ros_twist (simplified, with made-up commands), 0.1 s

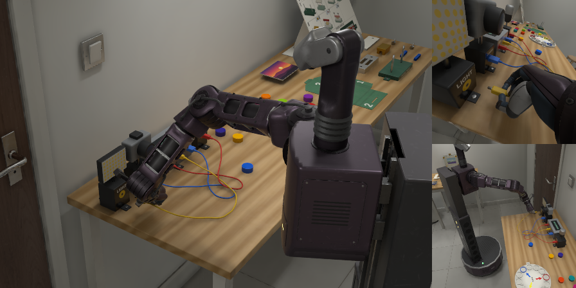R 486 -425 41, 39 -25 -89, -54 -84 0, 0, tips 15 28 90, 15 49 93, 5 29 64, -8 35 48, -17 32 45. Base. Camera 189 1018 1128, 6 -85 -52, -100 -8 2

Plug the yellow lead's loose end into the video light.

twist: {linear: {x: 0.029, y: -0.003, z: 0.001}, angular: {x: 0.00, y: 0.00, z: 0.00}}
gripper: {position: 0.000}
thumb: {thumb_x: 0.000, thumb_y: 0.000, thumb_z: 0.000}
index: {index_x: 0.000, index_y: 0.000, index_z: 0.000}
middle: {middle_x: 0.000, middle_y: 0.000, middle_z: 0.000}
ring: {ring_x: 0.000, ring_y: 0.000, ring_z: 0.000}
little: {little_x: 0.000, little_y: 0.000, little_z: 0.000}
cmd_vel: {linear: {x: 0.000, y: 0.000}, angular: {z: 0.00}}
